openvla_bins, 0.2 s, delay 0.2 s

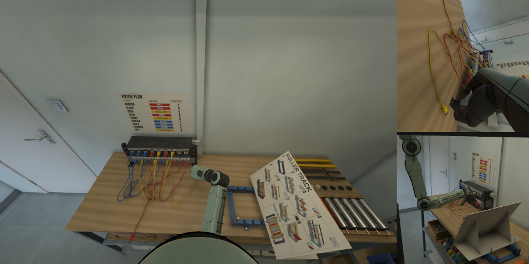R 10 268 903, 13 16 98, -98 -14 15, 17, tips 19 31 149, 20 81 150, 8 53 89, -14 49 80. Base. Head 0 41. Camera 901, 0 -75 -66

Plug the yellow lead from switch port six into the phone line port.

128 136 137 128 128 128 38 128 128 128 128 128 128 128 128 128 128 128 128 128 128 128 128 128
